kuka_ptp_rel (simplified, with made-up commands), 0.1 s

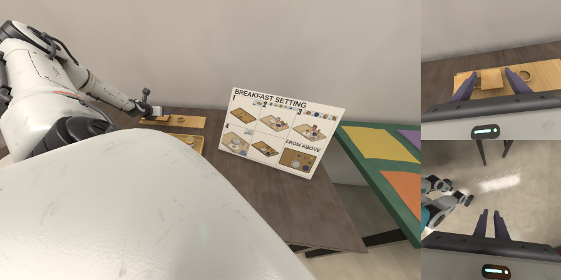R joints 79 96 -70 132 -83 97 10, 289 -391 1009, 0 0 -100, 44 -90 0, 18. L joints 33 108 -92 91 -23 -21 -29, 287 801 884, 52 59 -61, 74 -67 -1, 82. Torso joints 397. Base. Head 54 46. Camera 117 65 1368, 41 57 -72, 81 -58 0

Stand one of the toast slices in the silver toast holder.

L: PTP_REL {A1 0.31, A2 -0.55, A3 -0.47, A4 -0.52, A5 -0.54, A6 -0.13, A7 0.49}
L: GRIP(78.4)
